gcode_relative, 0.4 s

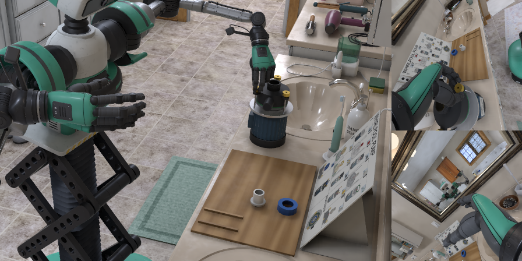R 426 -334 585, 31 95 -4, 95 -31 6, 96, tips 15 -12 123, 21 106 124, 4 106 125, -13 107 122, -28 104 102. L 359 518 227, 0 1 -100, -60 80 0, 24, tips 15 -27 124, 23 -66 125, 7 -66 126, -10 -40 66, -22 -39 60. Base. Camera 1015 -1106 1077, -41 75 -51, 87 50 4

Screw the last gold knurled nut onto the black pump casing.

T2 G91 G1 X0.0 Y0.0 Z0.0 A0.0 B0.0 C0.0 S18.0
T2 M100 (thumb) -0.2 1.2 0.2
T2 M100 (index) 0.5 5.8 0.0
T2 M100 (middle) -0.4 0.3 -0.6
